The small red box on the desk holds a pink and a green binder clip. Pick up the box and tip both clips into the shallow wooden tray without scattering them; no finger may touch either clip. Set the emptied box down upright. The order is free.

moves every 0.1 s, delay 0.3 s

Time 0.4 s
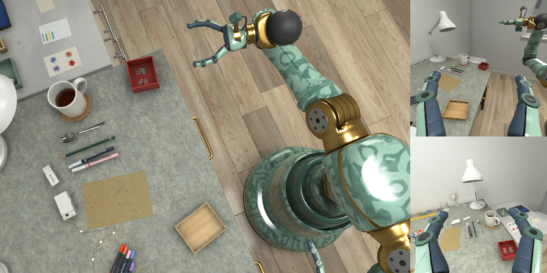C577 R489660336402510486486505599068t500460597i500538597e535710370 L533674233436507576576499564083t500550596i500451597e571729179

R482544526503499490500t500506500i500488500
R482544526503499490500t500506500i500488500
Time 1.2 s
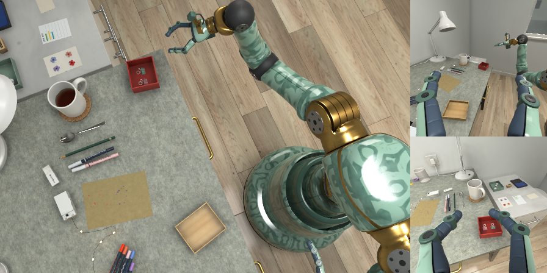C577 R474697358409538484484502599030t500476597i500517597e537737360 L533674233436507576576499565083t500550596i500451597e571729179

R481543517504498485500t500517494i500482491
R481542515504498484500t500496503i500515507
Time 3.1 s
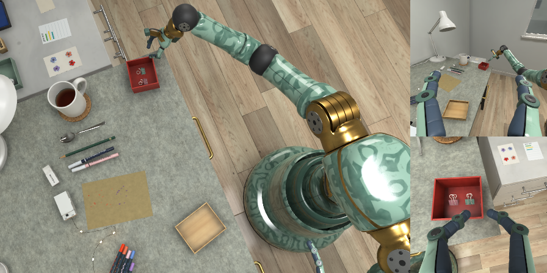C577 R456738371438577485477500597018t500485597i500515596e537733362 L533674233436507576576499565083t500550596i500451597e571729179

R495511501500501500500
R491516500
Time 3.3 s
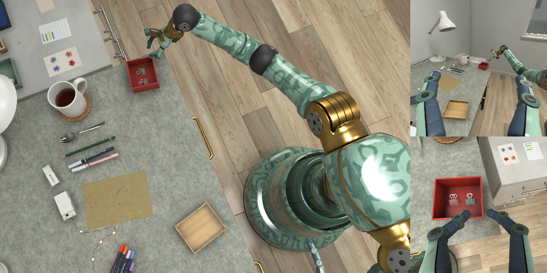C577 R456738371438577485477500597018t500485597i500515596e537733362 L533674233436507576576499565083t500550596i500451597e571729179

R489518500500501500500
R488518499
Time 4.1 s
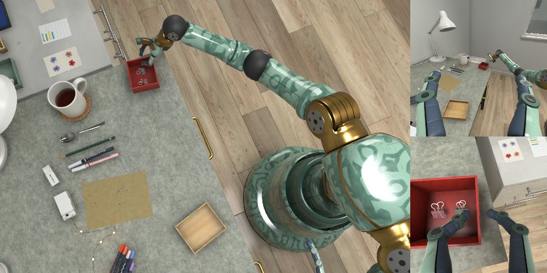C577 R448750371438577486478500598018t500485597i500515596e533734359 L533674233436507576576499565083t500550596i500451597e571729179

hold
Rt500505500i500496500
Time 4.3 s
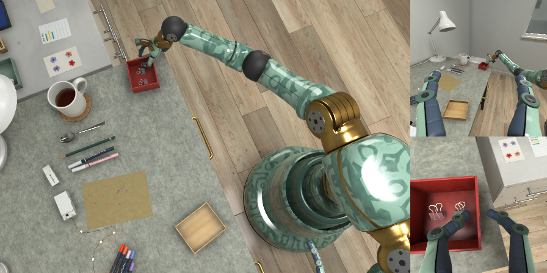C577 R448751371438577486478500598018t500485597i500515596e532735358 L534674233436507576576499565083t500550596i500451597e571729179

hold
Rt500505500i500496500
Rt500505500i500496500
Rt500505500i500496500
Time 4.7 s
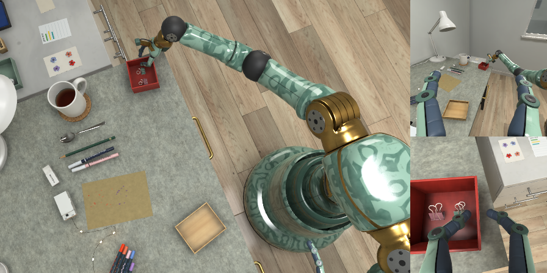C577 R448751371438577486478500598015t500487597i500513597e532734358 L533674233436507576576499565083t500550596i500451597e571729179

Rt500505500i500496500
Rt500505500i500496500
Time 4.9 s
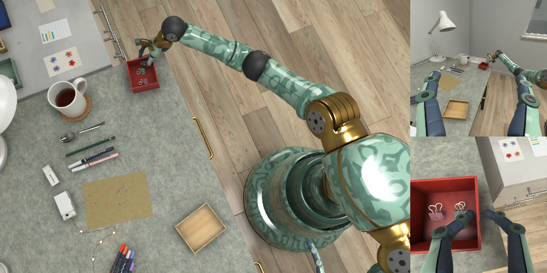C577 R448751371438577486478500598010t500490597i500511596e532734358 L533674233436507576576499565083t500550596i500451597e571729179

Rt500504500i500496500
Rt500501500i500497500
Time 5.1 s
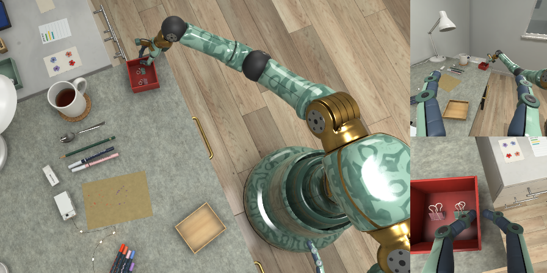C577 R448751371438577486478500598005t500493597i500509597e532734358 L533674233436507576576499565083t500550596i500451597e571729179

Rt500509495i500487494
R501495500t500517489i500477484
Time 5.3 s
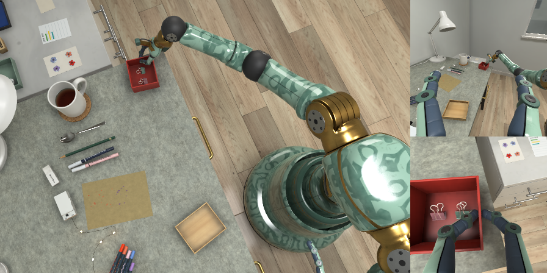C577 R448751371438577486478500598001t500495597i500508597e532734358 L533674233436507576576499565083t500550596i500451597e571729179

R501489499t500522483i500470475
R500482498501497502500t500521485i500472477
R497477496505492503500t500521485i500472478
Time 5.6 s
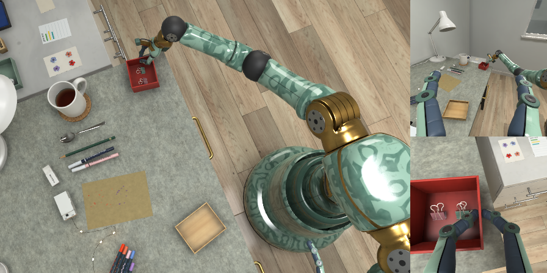C577 R448751371438577486478500598000t500496597i500507597e532734358 L534674233436507576576499565083t500550596i500451597e571729179

R495475492508488504500
R495476488509485505500
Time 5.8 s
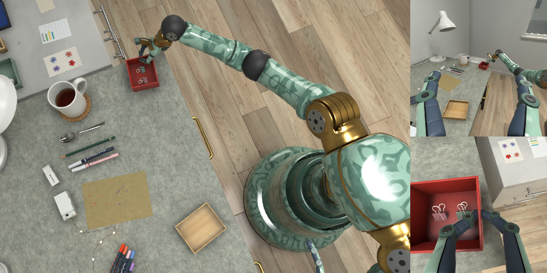C577 R447748371438577486478500597000t500497596i500505596e532733359 L533674233436507576576499565083t500550596i500451597e571729179

R497479481510484505500
R500480475510484504500
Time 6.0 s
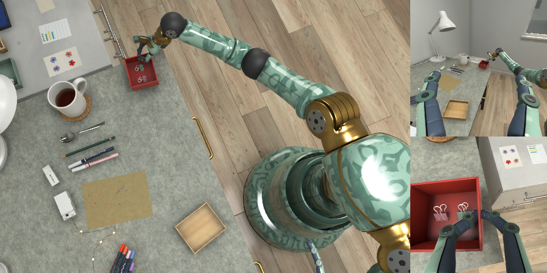C577 R447744370437576485473497596000t500497596i500505596e531732359 L534674233436507576576499565083t500550596i500451597e571729179

R503482469510485504500
R505484463510485504500
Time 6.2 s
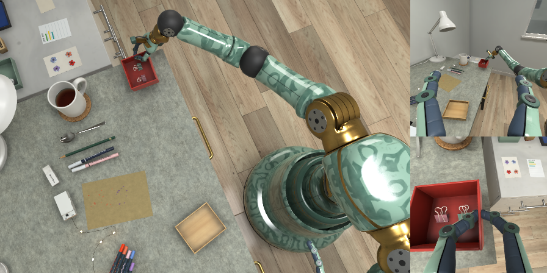C577 R445740368436575483463489592000t500497596i500505596e530730359 L533674233436507576576499565083t500550596i500451597e571729179

R507487458510485504500
R508488455510486504500
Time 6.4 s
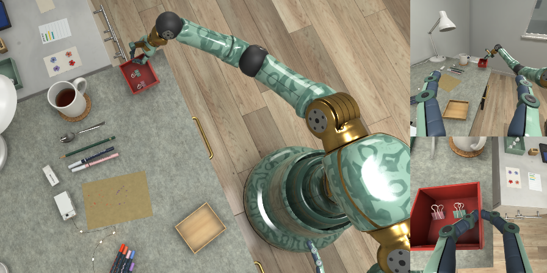C577 R445736363436574482453481586000t500497596i500505596e529729359 L533674233436507576576499565083t500550596i500451597e571729179

R510490453510486504500
R512491451509486504500
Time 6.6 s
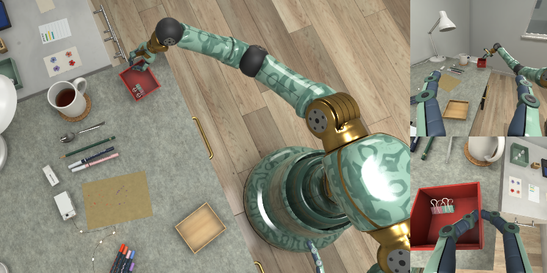C577 R445732355436574480445473579000t500497596i500505596e529729359 L533674233436507576576499565083t500550596i500451597e571729179

R513492450509487504500
R514493449509488504500
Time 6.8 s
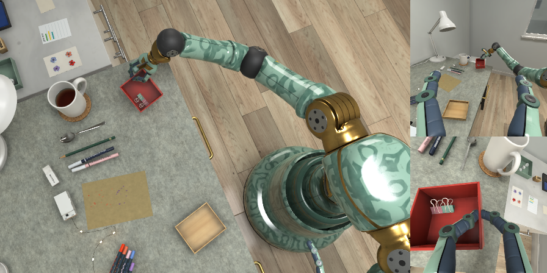C577 R447730346436574479438466570000t500497596i500505596e529730358 L533674233436507576576499565083t500550596i500451597e571729179

R514494448509488504500
R515495448509488503500
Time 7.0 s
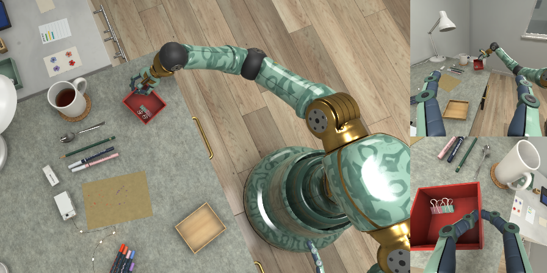C577 R449728335436573478432459561000t500497596i500505596e528731357 L533674233436507576576499565083t500550596i500451597e571729179

R516496448509488504500
R516496448508489504500
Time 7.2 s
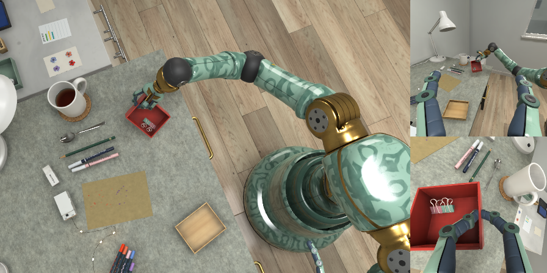C577 R452727324436573477428453551000t500497596i500505596e527731356 L534674233436507576576499565083t500550596i500451597e571729179

R516497448508489504500
R516498449509489505500
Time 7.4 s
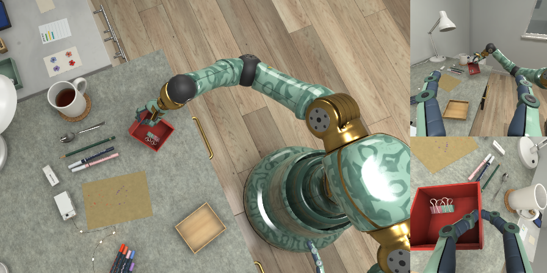C577 R454726313436573476425448541000t500497596i500505596e524731353 L534674233436507576576499565083t500550596i500451597e571729179

R517498450509489505500
R517498451509488505500
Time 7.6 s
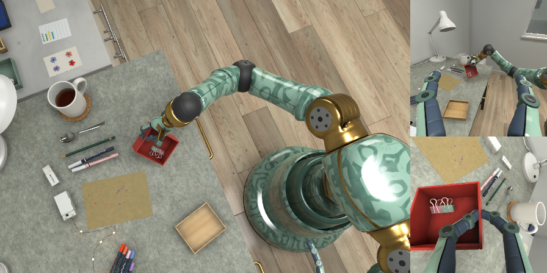C577 R458725302436573475424443531000t500497596i500505596e521732348 L534674233436507576576499565083t500550596i500451597e571729179

R515499457508489505500
R512499466506492505500
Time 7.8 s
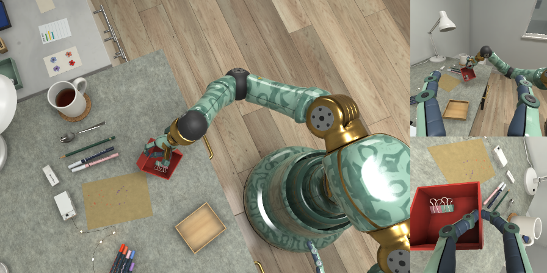C577 R461725291435572475424439521000t500497596i500505596e517733343 L534674233436507576576499565083t500550596i500451597e571729179

R509499478504495503500
L501499501
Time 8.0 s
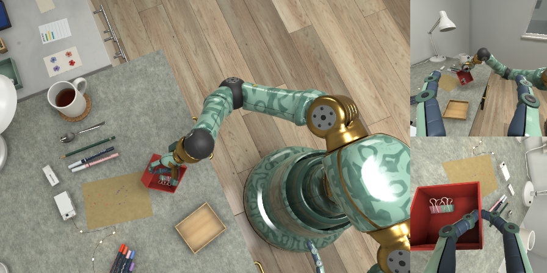C577 R464725280435571474425435510000t500497596i500505596e514733336 L534674233436507576576499565083t500550596i500451597e571729179

hold
R500499501500500500500
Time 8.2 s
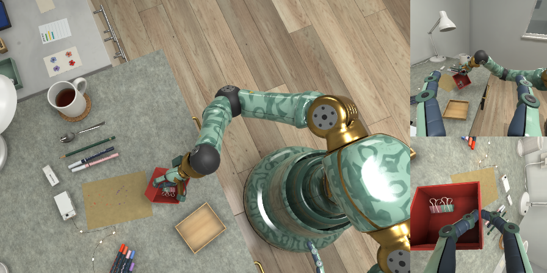C577 R467725272434570474427432502000t500497596i500505596e512733331 L534674233436507576576499565083t500550596i500451597e571729179

hold
R502499497502498501500
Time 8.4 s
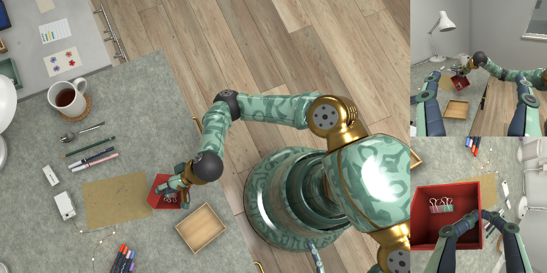C577 R468725270434570473427431499000t500497596i500505596e511733329 L534674233436507576576499565083t500550596i500451597e571729179

R505498491504495502500
R507496484506491503500
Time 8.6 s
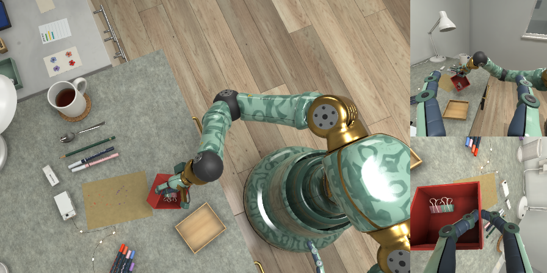C577 R467725270434570473427431499000t500497596i500505596e511733329 L534674233436507576576499565083t500550596i500451597e571729179

R510495479508488504500
R511495478508486505500
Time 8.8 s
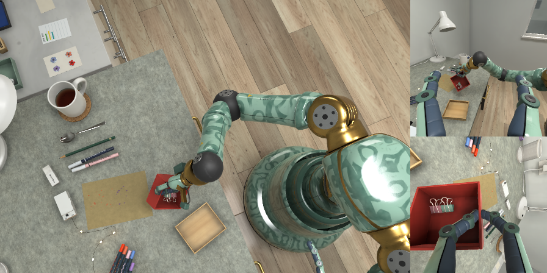C577 R468725269434570474428431498000t500497596i500505596e511733329 L534674233436507576576499565083t500550596i500451597e571729179

R512496479508486506500
R512498480507486507500
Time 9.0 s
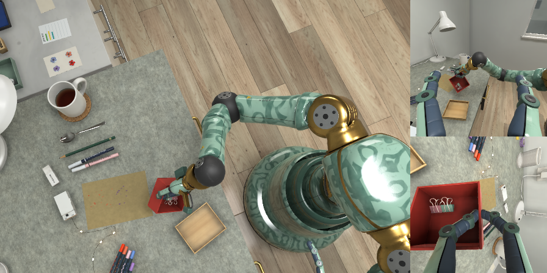C577 R469724266434570472430430490000t500497596i500505596e510732327 L534674233436507576576499565083t500550596i500451597e571729179

R512500480507485508500
R513502481506485509500
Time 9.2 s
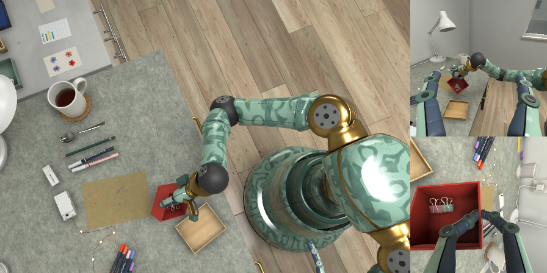C577 R471723261434569470434428479000t500497596i500505596e509731324 L534674233436507576576499565083t500550596i500451597e571729179

R514503483505486510500
R514505486504486511500
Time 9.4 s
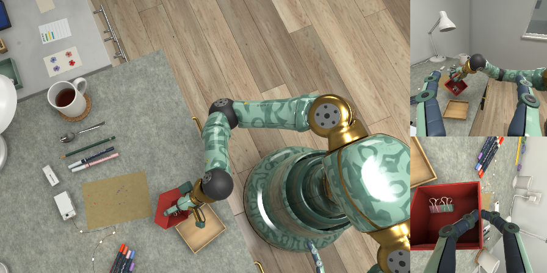C577 R473723256434568467440426468000t500497596i500505596e508730322 L534674233436507576576499564083t500550596i500451597e571729179

R514505487504487511500e501501503
R514505489504488512500
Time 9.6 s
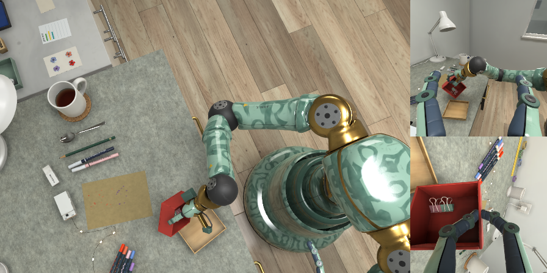C577 R476723252434565463449425459000t500497596i500505596e508730320 L534674233436507576576499565083t500550596i500451597e571729179

R515505491503489514500
R515506494502490515500
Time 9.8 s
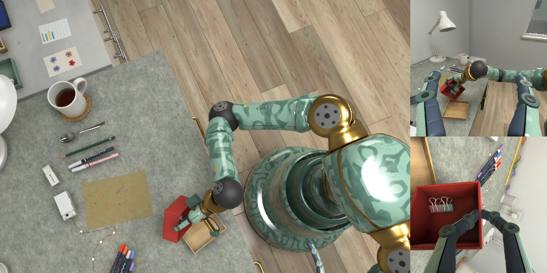C577 R479724249433561458460422451000t500497596i500505596e509731320 L534674233436507576576499564083t500550596i500451597e571729179

R515506497501491515500
R514507499501493515500
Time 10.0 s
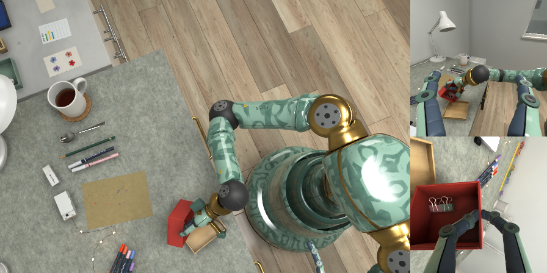C577 R482725246431556454471421446000t500497596i500505596e509731321 L534674233436507576576499565083t500550596i500451597e571729179

R514507500501494515500
R512506500501495514500
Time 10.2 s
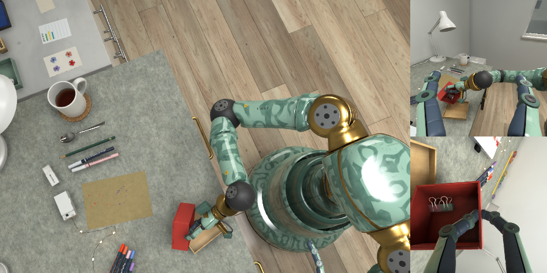C577 R485727244429549449485419443000t500497596i500505596e510733323 L534674233436507576576499565083t500550596i500451597e571729179

R511506500501496512500
R510506501501497511500
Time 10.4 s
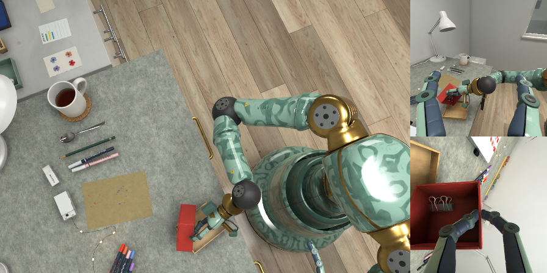C577 R488729244426540445500419442000t500498596i500505596e512735326 L534674233436507576576499564083t500550596i500451597e571729179

R510505501500497511500
R510504501500497511500
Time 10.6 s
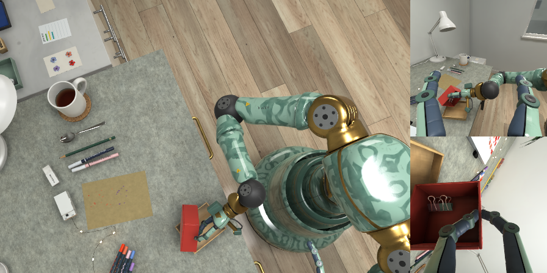C577 R490730244425534443508420441000t500498596i500505596e513736327 L534674233436507576576499564083t500550596i500451597e571729179

R510503501500498512500
R510503501500498512500
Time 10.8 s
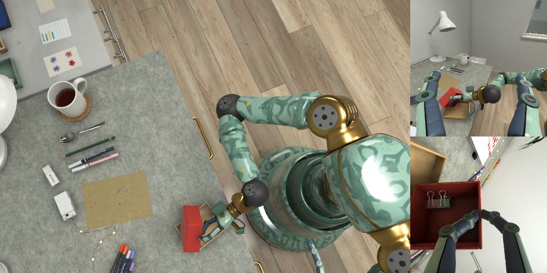C577 R492731244424529442516421441000t500498596i500505596e514738328 L534674233436507576576499564083t500550596i500451597e571729179

R510503501500498511500
R509502501500498511500
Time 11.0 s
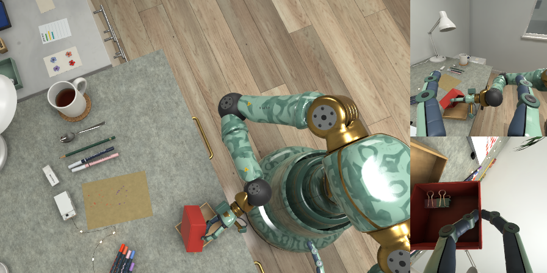C577 R494732244423522440523423441000t500498596i500505596e515739329 L534674233436507576576499564083t500550596i500451597e571729179

R509501501500498511500e503502504
R509500502500498511500e502501504
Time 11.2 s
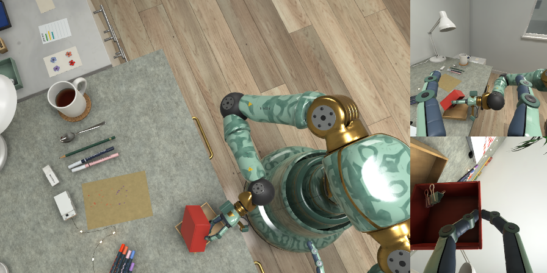C577 R496733244422515439531425441000t500498596i500505596e517741330 L534674233436507576576499564083t500550596i500451597e571729179

R508499502500498511500
R507498501500499510500
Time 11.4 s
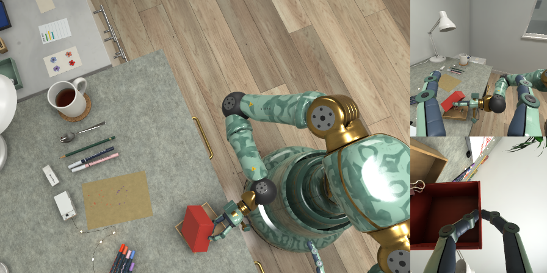C577 R498733244422509438538428442000t500498596i500505596e518742331 L534674233436507576576499564083t500550596i500451597e571729179

R506498501500499508500
R505498500500500506500
